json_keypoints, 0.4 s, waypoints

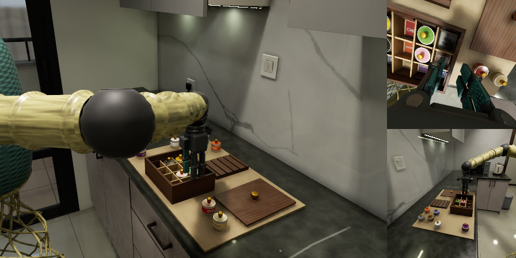R 714 -149 120, 1 0 -100, 28 -96 0, 36. Base. Camera 458 -1013 656, 26 88 -39, 96 -27 3
{"arm": {"points": [713.6, -148.8, 239.7, 706.6, -122.2, 119.6, 722.0, -175.5, 119.7]}, "base": [0.0, 0.0, 0.000]}

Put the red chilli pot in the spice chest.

{"arm": {"points": [738.5, -244.2, 228.3, 731.4, -217.8, 108.1, 747.0, -271.5, 108.4]}}
